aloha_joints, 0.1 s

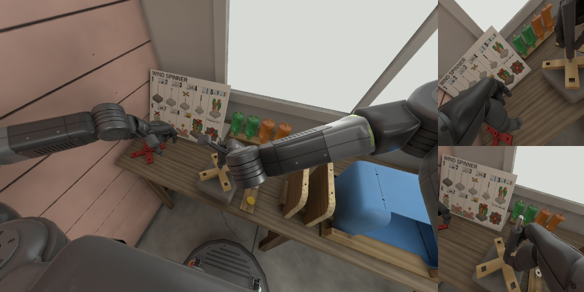R joints 102 8 -111 121 -138 73 -38, 381 101 923, 5 42 -91, 99 -12 0, 10, tips 15 33 124, 24 59 126, 6 58 125, -10 43 56, -22 42 51. L joints 75 86 -81 132 60 -54 40, 385 306 922, 0 1 -100, -97 26 0, 35, tips 15 -12 124, 15 -81 125, 6 -44 74, -10 -40 66, -22 -39 59. Torso joints 283. Base. Head 16 48. Camera 91 24 1367, 60 18 -78, 27 -96 -1
[1.306, 1.500, -1.413, 2.307, 1.046, -0.943, 0.695, 0.37, 0.015, -0.012, 0.124, 0.015, -0.081, 0.125, 0.006, -0.044, 0.074, -0.010, -0.040, 0.066, -0.022, -0.039, 0.059, 1.784, 0.147, -1.945, 2.107, -2.410, 1.277, -0.659, 0.11, 0.015, 0.033, 0.124, 0.024, 0.059, 0.126, 0.006, 0.058, 0.125, -0.010, 0.043, 0.056, -0.022, 0.042, 0.051, 0.283, 0.000, 0.000, 0.000, 0.272, 0.842]

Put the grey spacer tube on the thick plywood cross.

[1.306, 1.500, -1.413, 2.306, 1.046, -0.942, 0.695, 0.37, 0.015, -0.013, 0.124, 0.015, -0.082, 0.125, 0.006, -0.044, 0.074, -0.010, -0.040, 0.065, -0.021, -0.039, 0.059, 1.749, 0.135, -1.972, 2.093, -2.456, 1.276, -0.641, 0.00, 0.018, 0.048, 0.120, 0.022, 0.050, 0.123, 0.006, 0.052, 0.122, -0.010, 0.042, 0.056, -0.022, 0.042, 0.051, 0.283, 0.000, 0.000, 0.000, 0.272, 0.842]
